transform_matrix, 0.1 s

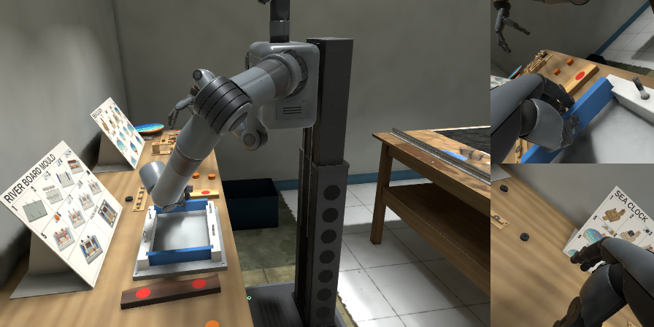R 373 -403 196, 0 0 -100, 100 0 0, 96, tips 17 -13 122, 29 106 123, 6 107 125, -18 107 121. L 391 105 59, -6 -21 -98, 24 95 -22, 7, tips 22 -55 115, 27 -81 126, 6 -75 126, -15 -71 121. Base. Camera 327 1125 590, -13 -92 -36, -99 15 -2
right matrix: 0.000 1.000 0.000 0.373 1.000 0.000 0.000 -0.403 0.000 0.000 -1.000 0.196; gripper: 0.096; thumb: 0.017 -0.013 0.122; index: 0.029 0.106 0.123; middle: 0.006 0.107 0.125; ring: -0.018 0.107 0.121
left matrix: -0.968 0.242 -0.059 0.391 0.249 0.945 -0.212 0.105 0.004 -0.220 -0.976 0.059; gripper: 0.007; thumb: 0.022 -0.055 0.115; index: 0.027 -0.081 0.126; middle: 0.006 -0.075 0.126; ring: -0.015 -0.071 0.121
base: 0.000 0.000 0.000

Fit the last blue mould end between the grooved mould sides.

left matrix: -0.969 0.240 -0.059 0.391 0.247 0.946 -0.211 0.105 0.005 -0.219 -0.976 0.052; gripper: 0.000; thumb: 0.024 -0.075 0.100; index: 0.026 -0.069 0.125; middle: 0.006 -0.065 0.124; ring: -0.014 -0.062 0.119
